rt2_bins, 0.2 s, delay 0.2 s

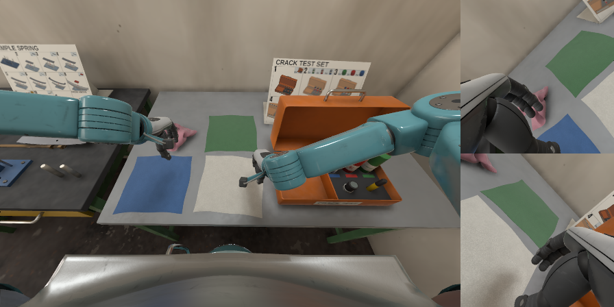R 387 -96 920, -1 -1 -100, 100 3 -1, 51, tips 15 14 124, 21 80 126, 4 80 126. L 414 181 1029, -1 0 -100, -100 3 1, 51, tips 15 -14 124, 21 -80 126, 4 -80 125. Base. Head 0 54. Camera 126 0 1397, 58 0 -81, 0 -100 0

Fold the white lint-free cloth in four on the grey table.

0 128 129 115 129 128 127 118 128 128 128 128 128 128 128 128 128 126 109 100 127 129 119 117 128 128 128 128 128 128 128 128 128 128 128 128 128 128
